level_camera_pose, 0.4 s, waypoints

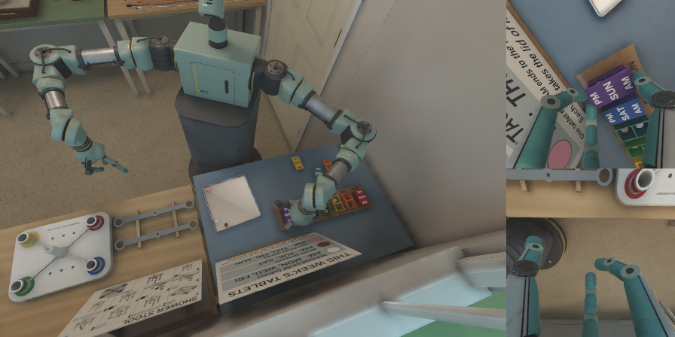R -532 860 444, 0 100 0, -98 0 21, 62, tips 0 -85 146, 13 8 147, -14 8 147. L 221 894 240, -10 99 -9, -26 6 96, 54, tips 0 75 147, 14 -6 146, -14 -6 146. Base. Camera 959, 7 88 47, 100 -7 0
R367715361500600500402500521062t500500500i500500500m500500500 L555723310490599491474506596054t500500500i500500500m500500500 B500500500

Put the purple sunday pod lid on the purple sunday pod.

R367715361500600500402500521061t500501500 L556724310490599493474505596039t500479504i499512496m500512497
